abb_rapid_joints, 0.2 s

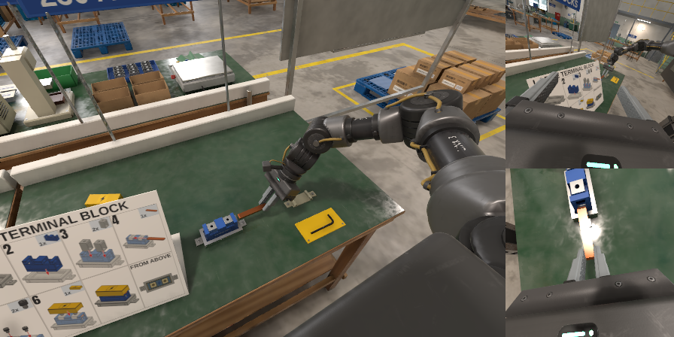R joints 76 54 -107 93 -40 18 -139, 500 -290 878, 2 57 -82, 100 -3 1, 16. L joints -17 61 40 112 -59 46 -121, 408 409 1172, 43 -90 -10, -90 -44 4, 110. Torso joints 813. Head -29 46. Camera 121 -39 1510, 61 -33 -72, -48 -88 0
T_ROB_R: MoveAbsJ [76.3,54.2,-106.8,92.6,-39.8,17.6,-139.1], vmax, fine, tool0;
T_ROB_R: g_MoveTo 16.1;
T_ROB_L: MoveAbsJ [-16.9,60.5,40.4,111.9,-59.1,45.6,-121.4], vmax, fine, tool0;
T_ROB_L: g_MoveTo 110.0;
Set_torso [812.6];
Set_head [-28.6,45.8];

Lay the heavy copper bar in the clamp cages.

T_ROB_R: MoveAbsJ [76.3,53.9,-106.6,92.9,-39.8,17.2,-138.8], vmax, fine, tool0;
T_ROB_R: g_MoveTo 7.6;
T_ROB_L: MoveAbsJ [-17.0,60.5,40.4,111.9,-59.1,45.6,-121.4], vmax, fine, tool0;
Set_head [-28.5,45.7];
